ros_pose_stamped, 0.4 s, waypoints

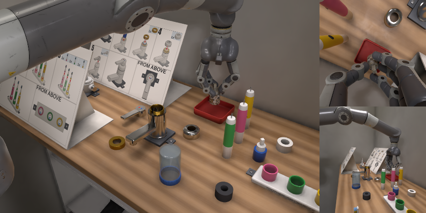R 749 -314 106, 0 0 -100, -16 99 0, 19, tips 0 -20 175, 30 7 176, 0 23 178, -30 4 177. Base. Camera -111 -482 616, 76 33 -56, 38 -93 -2
pose: {position: {x: 0.7493, y: -0.3135, z: 0.1062}, orientation: {x: 0.079, y: -0.997, z: 0.000, w: 0.001}}
gripper: {position: 0.0193}
thumb: {thumb_x: 0.0000, thumb_y: -0.0197, thumb_z: 0.1750}
index: {index_x: 0.0303, index_y: 0.0065, index_z: 0.1763}
middle: {middle_x: 0.0000, middle_y: 0.0229, middle_z: 0.1783}
ring: {ring_x: -0.0303, ring_y: 0.0035, ring_z: 0.1766}
base: {forward: 0.0000, left: 0.0000, turn_left: 0.000}

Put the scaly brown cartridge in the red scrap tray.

pose: {position: {x: 0.7495, y: -0.3137, z: 0.0841}, orientation: {x: 0.079, y: -0.997, z: 0.000, w: 0.000}}
gripper: {position: 0.0045}
thumb: {thumb_x: 0.0000, thumb_y: -0.0150, thumb_z: 0.1736}
index: {index_x: 0.0303, index_y: 0.0068, index_z: 0.1768}
middle: {middle_x: 0.0000, middle_y: 0.0148, middle_z: 0.1763}
ring: {ring_x: -0.0303, ring_y: 0.0042, ring_z: 0.1768}
